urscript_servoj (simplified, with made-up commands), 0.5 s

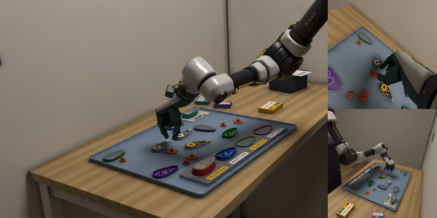R joints -4 39 97 2 -87 85, 364 -539 61, 0 0 -100, 18 -98 0, 7, tips 15 31 124, 16 62 125, 6 44 75, -10 40 66, -21 39 60. Torso joints 387. Base. Camera 1127 418 546, -58 -75 -31, -77 63 -8
servoj([-0.0660, 0.6846, 1.6905, 0.0376, -1.5168, 1.4799])
rq_move(237)
set_thumb([0.015, 0.031, 0.124])
set_index([0.016, 0.062, 0.125])
set_middle([0.006, 0.044, 0.075])
set_ring([-0.010, 0.040, 0.066])
set_little([-0.021, 0.039, 0.060])
set_torso([0.387])
set_base([0.000, 0.000, 0.0000])

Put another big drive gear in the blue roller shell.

servoj([-0.0466, 0.6091, 1.5839, -0.0341, -1.4306, 1.4693])
rq_move(240)
set_thumb([0.015, 0.034, 0.124])
set_index([0.016, 0.060, 0.125])
set_middle([0.005, 0.043, 0.074])
set_ring([-0.010, 0.040, 0.067])
set_base([0.000, 0.000, 0.0002])
